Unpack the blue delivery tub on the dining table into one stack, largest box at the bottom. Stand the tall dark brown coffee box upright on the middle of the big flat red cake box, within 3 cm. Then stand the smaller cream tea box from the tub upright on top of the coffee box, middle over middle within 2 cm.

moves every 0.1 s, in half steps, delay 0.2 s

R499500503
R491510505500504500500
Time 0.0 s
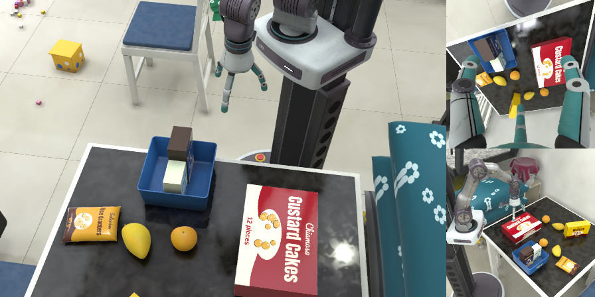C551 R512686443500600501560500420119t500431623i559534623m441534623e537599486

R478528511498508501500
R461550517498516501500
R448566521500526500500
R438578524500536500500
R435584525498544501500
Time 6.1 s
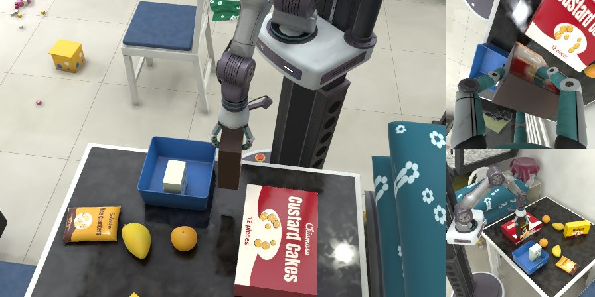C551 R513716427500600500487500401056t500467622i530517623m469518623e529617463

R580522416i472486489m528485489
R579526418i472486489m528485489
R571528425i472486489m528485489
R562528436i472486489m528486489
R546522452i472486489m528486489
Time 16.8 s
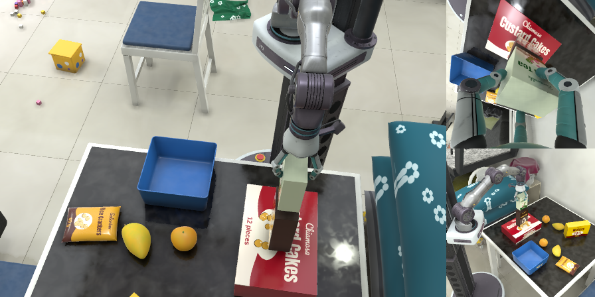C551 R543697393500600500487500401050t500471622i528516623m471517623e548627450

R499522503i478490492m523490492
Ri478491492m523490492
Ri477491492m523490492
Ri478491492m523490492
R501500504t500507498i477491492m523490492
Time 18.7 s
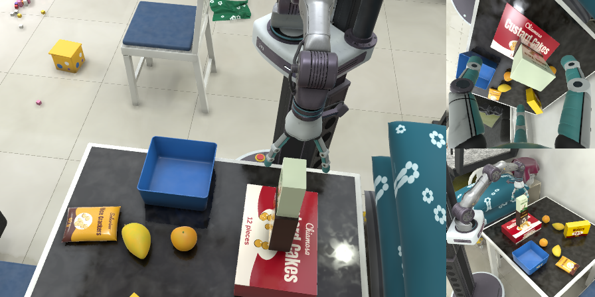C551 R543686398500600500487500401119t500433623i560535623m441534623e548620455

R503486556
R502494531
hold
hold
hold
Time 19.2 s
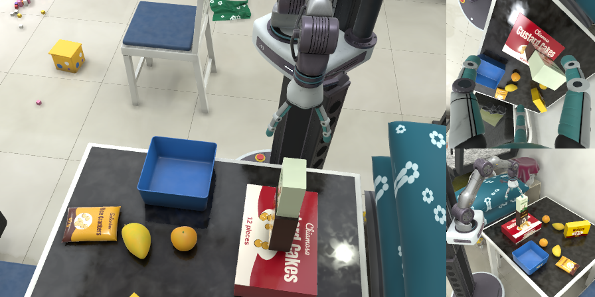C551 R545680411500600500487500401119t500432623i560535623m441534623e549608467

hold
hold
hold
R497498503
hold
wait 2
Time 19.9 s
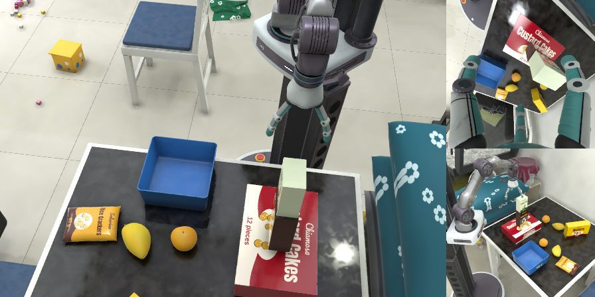C551 R544680411500600500487500401119t500432623i560535623m441534623e549608467

hold
hold
hold
hold
hold
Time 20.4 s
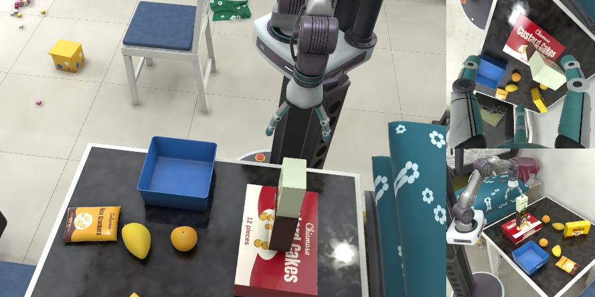C551 R544680411500600500487500401119t500432623i560535623m441534623e549608467

hold
hold
hold
hold
hold
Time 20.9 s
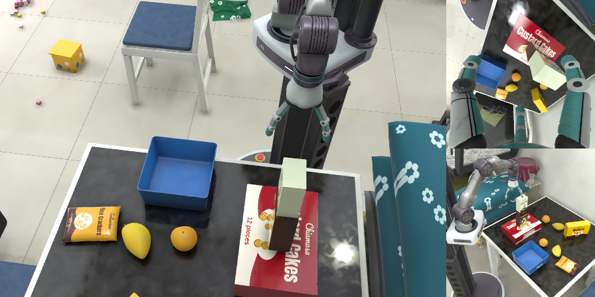C551 R544680411500600500487500401119t500432623i560535623m441534623e549608467

done
